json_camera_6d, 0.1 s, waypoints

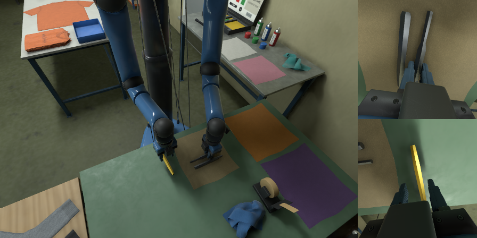R -60 172 877, -1 62 78, -88 37 -31, 45. L 150 174 931, -1 63 78, -43 -71 56, 17. Base. Camera 1007, 2 -63 -78
{"right": {"position": [-0.060, 0.172, 0.877], "rotation": [0.479, 0.691, -0.542, -0.878, 0.367, -0.308], "gripper": 0.045}, "left": {"position": [0.150, 0.174, 0.931], "rotation": [-0.903, 0.325, -0.280, -0.429, -0.706, 0.563], "gripper": 0.017}, "base": [0.000, 0.000, 0.000]}

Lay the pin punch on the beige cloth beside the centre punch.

{"right": {"position": [-0.060, 0.171, 0.877], "rotation": [0.474, 0.690, -0.547, -0.880, 0.360, -0.309], "gripper": 0.045}, "left": {"position": [0.150, 0.174, 0.931], "rotation": [-0.903, 0.325, -0.281, -0.429, -0.706, 0.564], "gripper": 0.026}, "base": [0.000, -0.001, 0.000]}
